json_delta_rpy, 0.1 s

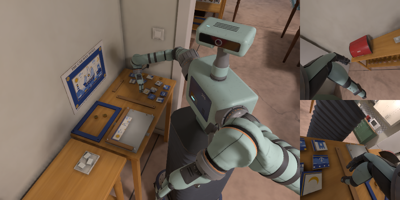R 210 -513 81, 0 -1 -100, 17 98 0, 26, tips 13 20 105, 18 59 106, 4 59 106. L 377 414 576, 0 0 -100, -100 0 0, 81, tips 13 10 103, 18 -89 104, 3 -90 105. Base. Camera 511 601 1092, -23 -68 -70, -95 31 0

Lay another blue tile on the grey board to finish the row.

{"right": {"grip": 0.67, "thumb": {"thumb_x": 0.0, "thumb_y": -2.2, "thumb_z": 0.1}, "index": {"index_x": 0.0, "index_y": 1.0, "index_z": 0.1}, "middle": {"middle_x": 0.0, "middle_y": 1.3, "middle_z": 0.1}}}
